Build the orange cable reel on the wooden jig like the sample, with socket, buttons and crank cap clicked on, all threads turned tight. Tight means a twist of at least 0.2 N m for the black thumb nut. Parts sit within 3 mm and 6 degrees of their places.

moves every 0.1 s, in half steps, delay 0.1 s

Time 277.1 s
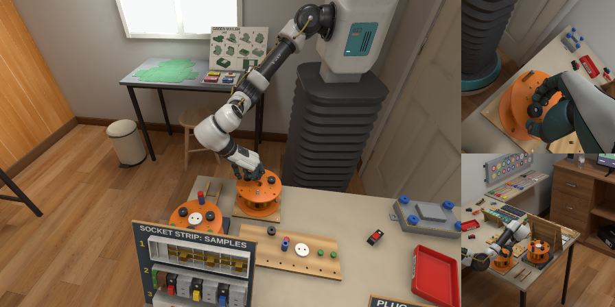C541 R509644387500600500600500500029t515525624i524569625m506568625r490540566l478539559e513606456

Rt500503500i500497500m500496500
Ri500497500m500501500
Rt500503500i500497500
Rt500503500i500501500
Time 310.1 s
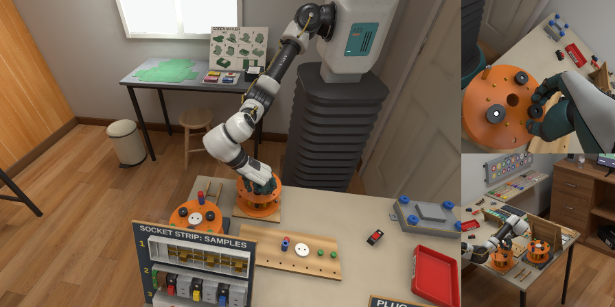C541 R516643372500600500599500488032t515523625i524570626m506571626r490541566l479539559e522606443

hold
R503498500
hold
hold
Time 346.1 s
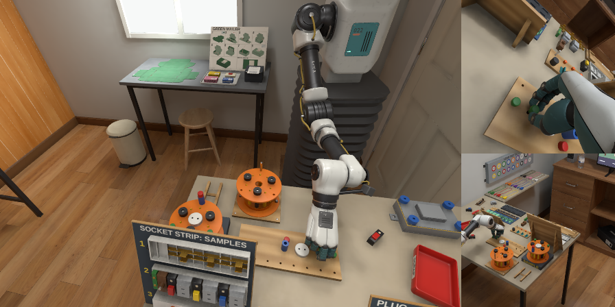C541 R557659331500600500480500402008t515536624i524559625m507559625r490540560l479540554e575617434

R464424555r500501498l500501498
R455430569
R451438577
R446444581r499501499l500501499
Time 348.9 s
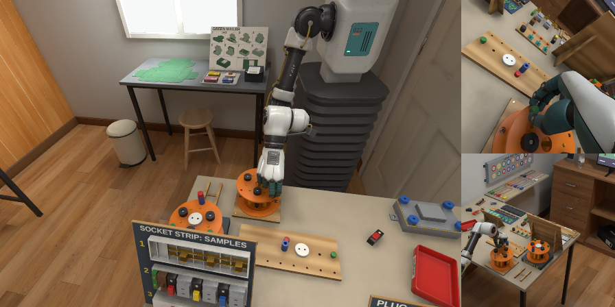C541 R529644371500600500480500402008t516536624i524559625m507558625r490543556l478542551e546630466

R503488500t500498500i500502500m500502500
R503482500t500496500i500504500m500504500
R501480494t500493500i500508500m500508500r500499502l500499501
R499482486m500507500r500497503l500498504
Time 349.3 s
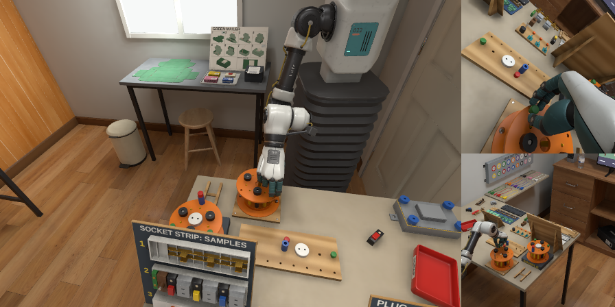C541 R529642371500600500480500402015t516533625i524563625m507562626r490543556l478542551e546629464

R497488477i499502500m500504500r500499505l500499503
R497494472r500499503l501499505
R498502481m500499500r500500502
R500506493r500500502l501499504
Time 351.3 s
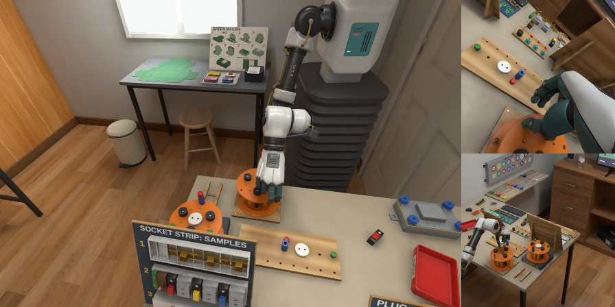C541 R528641366501600501480501402024t514527625i523566626m507566626r490540566l479539560e546628460

R509498528t501500499
R507502520
R504508509
R502512503
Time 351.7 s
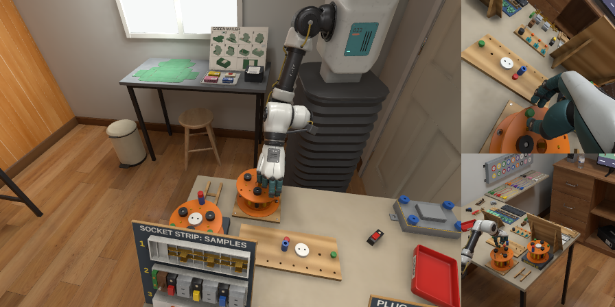C541 R529641371500600500480500402024t515527625i523566626m507566626r490540566l479539560e546629464

R503514500
R503512500
hold
hold
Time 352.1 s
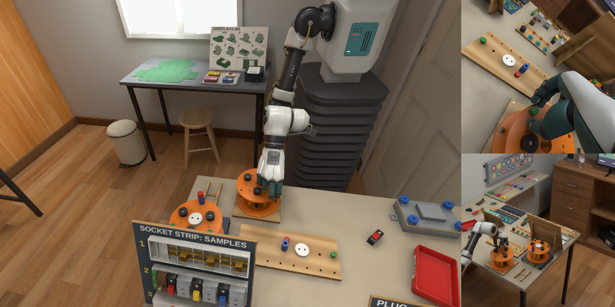C541 R529644371500600500480500402025t515527624i523566626m507566626r490540566l479539560e546630466

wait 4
R503496500
hold
hold
R503498500t500506500i500495500m500494500
R503500500
Rt500505500i500494500m500494500
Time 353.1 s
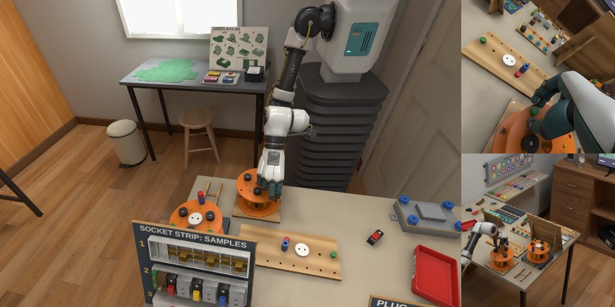C541 R529644371500600500480500402019t515530625i523564626m507563626r490540566l479539560e547630465

Rt500505500i500494500m500494500
Rt500505500i500494500m500494500
Rt500500499i500494500m500499499
Rt500504499i500498499m499497498
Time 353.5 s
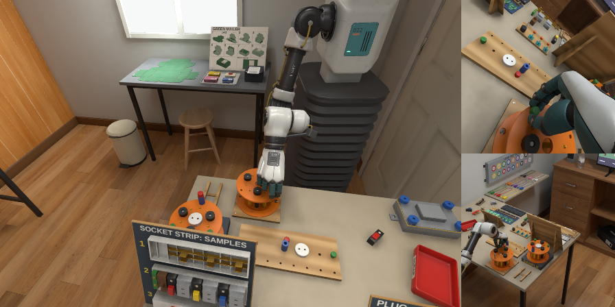C541 R529645371500600500480500402010t515533625i524558626m507558627r490540566l479539560e547630465

Rt501509497i499497498m499495497r500501498l500500498
R501494502t501511497r500500497l501500497
R501490502r500500497
R503488500i499496498r500500497l501501497
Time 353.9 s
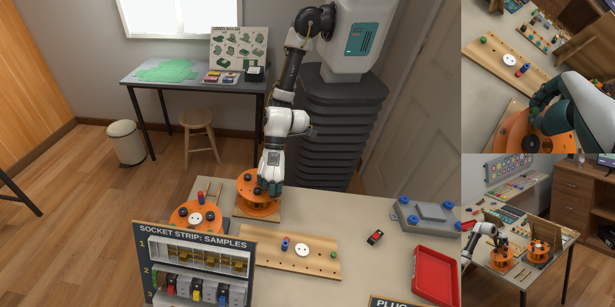C541 R529645371500600500480500402009t515534624i524558626m506558626r490540564l479539557e546630465

Ri499495498m500495498r500500497
R503490500t501511497m500494498r500500497l500500498
Rt501512496i499494498r500500497l500500498
Rl500500498
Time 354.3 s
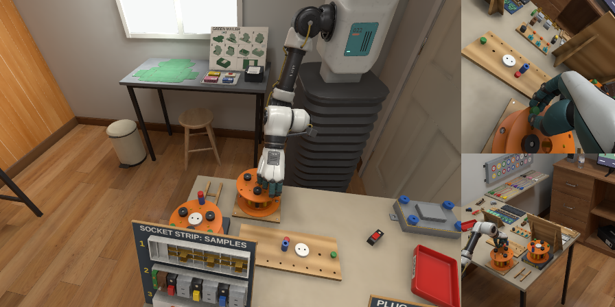C541 R529644371500600500480500402008t515534624i524557625m506557626r490540560l479540555e546630465

Rm500494497r500501497l500501498
Rt501509497i499496499m500495498r500501499
R503496500t500503499i500499499m500498499r500500501l500500501
R503500500t500499500i500501500m500501500
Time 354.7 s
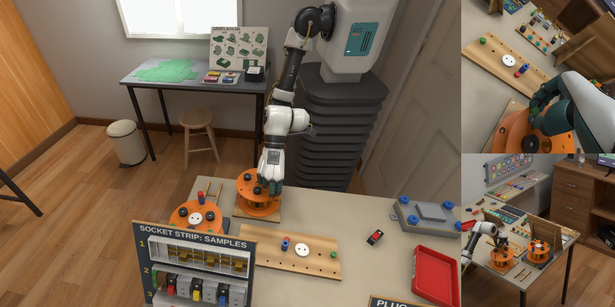C541 R529644371500600500480500402009t515533624i524557625m506557626r491541558l479541553e546630465

Rt500497500i500503500m500504500
Rt500496500i500505500m500505500
Rt500493500i500508500m500509500r500500502l500499502
Rt500496500m500506500r500500504l500499504
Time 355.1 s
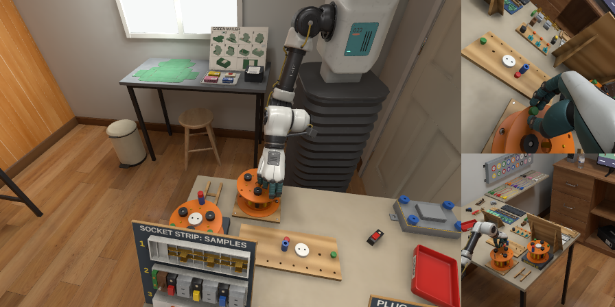C541 R529644371500600500480500402020t515529624i524563625m506564626r491540560l478540554e546630465

Ri500503500
Rr499500504l501500503
hold
Rt500501500r500500502l500500502
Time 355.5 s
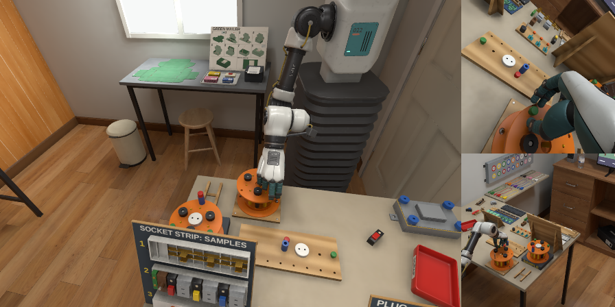C541 R529644371500600500480500402025t515527624i524566625m506567626r490540565l479539559e546630465

Rl500500501
Rr500500501
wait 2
R508482497t500498500i500502500m500501499
R515472486
R532484466500496500500
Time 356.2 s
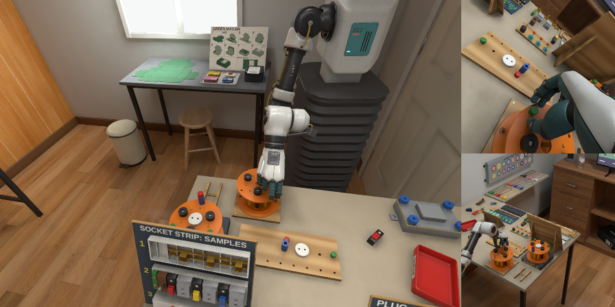C541 R530642370500600500480500402026t515527624i524567625m506567625r490540566l479539560e548629463

R550506444501488502500m500501500
R561522431501486502500
R564530429500486500500
R562534430500486500500
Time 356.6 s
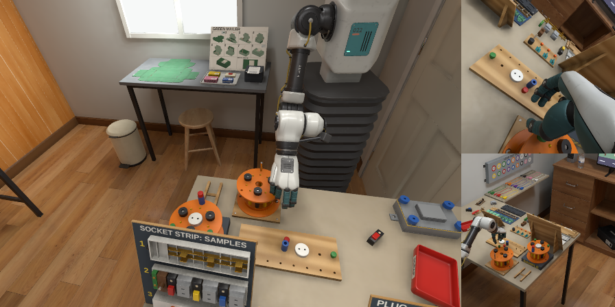C541 R540645358500600501487501401028t515526624i524568625m506568625r490540566l479539560e562627451

R564536429498486501500
R564534429497486500500
R564534432497486500500
R559532435498486501500
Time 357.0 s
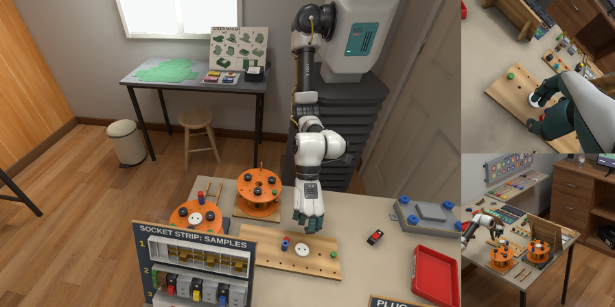C541 R554653343500600501498501400028t515526624i524568625m506568625r490540566l479539560e571621440

R554528442498486501500
R537520459498490501500
R525512473499494498500
R517508482
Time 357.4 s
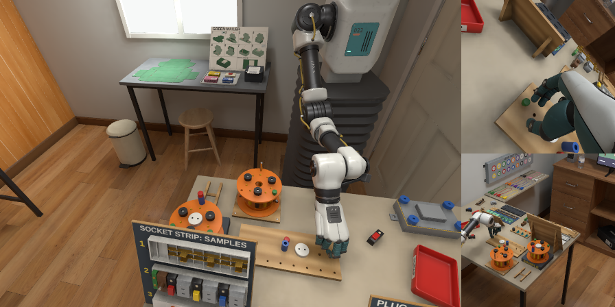C541 R564659332499600501507501400028t515526624i524568625m506568625r490540566l479539560e575615433

R516504485
R511502492
hold
hold
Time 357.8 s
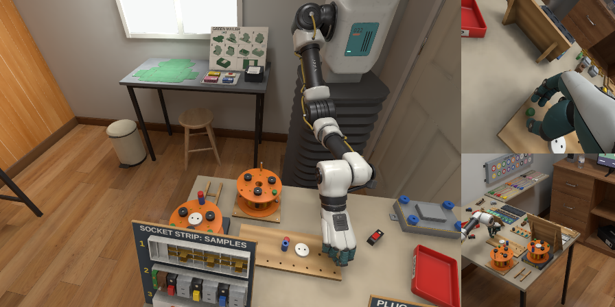C541 R566660329500600501508501400028t515526624i524568625m506568625r490540566l479539560e576614431

hold
hold
R501506502t500505500i500496500m500496500
R501514504498500501500
R501516504t500505500i500496500m500496500
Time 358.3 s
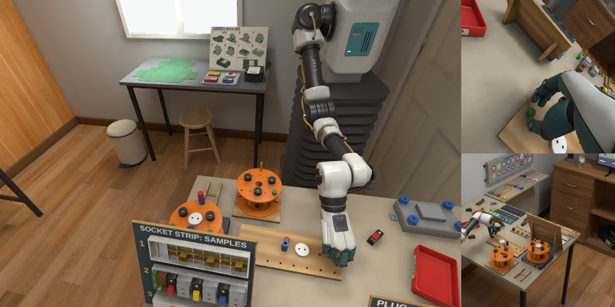C541 R566662329500600500507500400021t515529624i524565625m506565625r490540566l479539560e576614431

R501510502t500504500i500496500m500496500
R503504500t500504500i500496500m500496500
Rt500504500i500496500m500495500
Rt500504500i500496500m500495500
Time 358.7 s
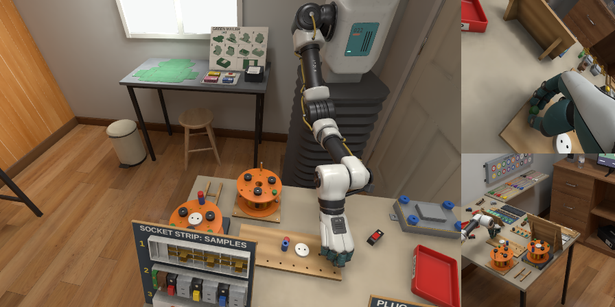C541 R566664329500600500507500400012t515534624i524560625m506561625r490540566l479539560e576614432

R501496502t500502500i500495500m500495500
Ri499500500m500499500
Rt501506498i499499499m500498499r500500499l500500499
Rt501511497i499497499m500497498r500500497l500500497
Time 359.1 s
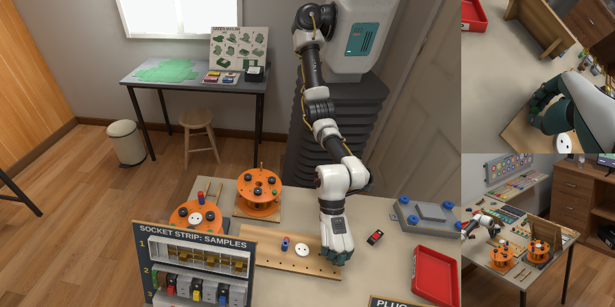C541 R566664329500600500507500400010t515534625i524559625m507559626r490540566l479539559e575614431

Rt501513496i499495498m499495497l501500497
Rt501512496r500500497
Rt501512496i499494498m500494498r500500497l501501498
Rm500494498l501501498
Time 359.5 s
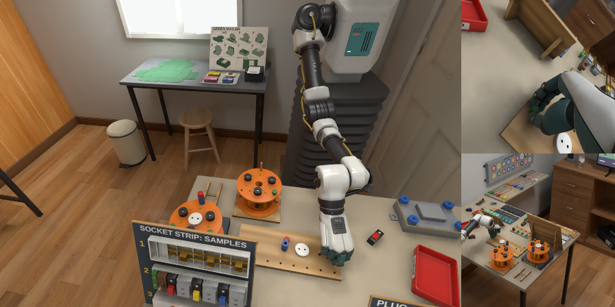C541 R566664329500600500507500400008t515536624i524559625m506559625r490540562l479540556e575614431

Rr500500497l500500498
Rl500500498
R501494502r500501497l500500498
hold
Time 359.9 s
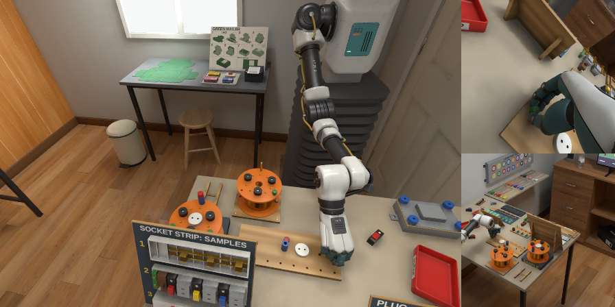C541 R566664329500600500507500400008t515536624i524559625m506559625r490540559l479540553e575614431

Rr500501498l500501498
hold
hold
R502476503t500511496r499501499l500501499
R498456507
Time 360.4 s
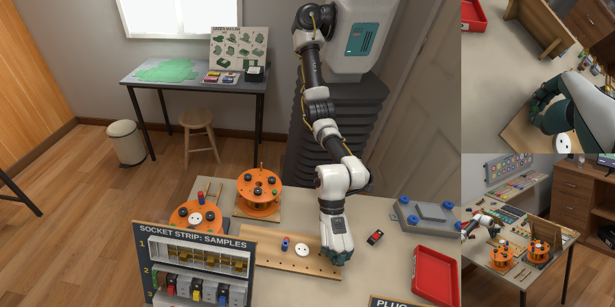C541 R566663329500600500507500400008t515536624i524559625m506559625r490541557l478541551e576614432

R479438519
R457434535r500501499
R439436552
R426444561
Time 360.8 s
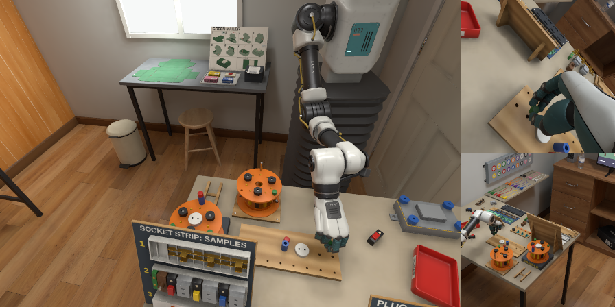C541 R557650335500600499507499400007t514536624i524559625m506558625r490542556l478542551e571618436

R420450566
R418454567
R418458567
R416462569
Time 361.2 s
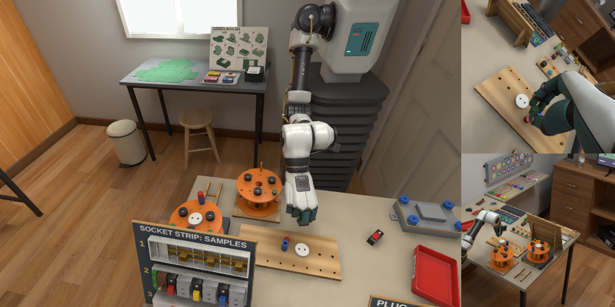C541 R539641349500600499507499400007t514536624i524559625m506558625r490543556l478542551e555623444

R415468570
R413474571500502500500
R413480571
R415484570
